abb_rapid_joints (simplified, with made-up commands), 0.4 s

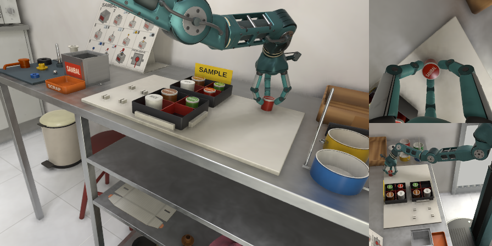R joints 33 59 36 35 -65 116, 659 -310 900, 13 -10 -99, -92 -38 -8, 37, tips 0 -26 153, 24 14 153, -23 13 153. Torso joints 642. Base. Camera -123 -452 1173, 77 44 -46, 52 -85 6
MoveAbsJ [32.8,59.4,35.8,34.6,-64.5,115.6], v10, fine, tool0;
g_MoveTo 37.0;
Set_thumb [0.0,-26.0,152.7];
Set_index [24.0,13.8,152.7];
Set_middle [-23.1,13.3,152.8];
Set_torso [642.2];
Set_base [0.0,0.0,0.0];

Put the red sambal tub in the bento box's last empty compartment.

MoveAbsJ [32.8,57.7,40.4,33.9,-66.9,117.4], v50, fine, tool0;
g_MoveTo 19.4;
Set_thumb [0.0,-16.1,149.4];
Set_index [12.6,7.6,148.3];
Set_middle [-11.5,7.0,147.4];
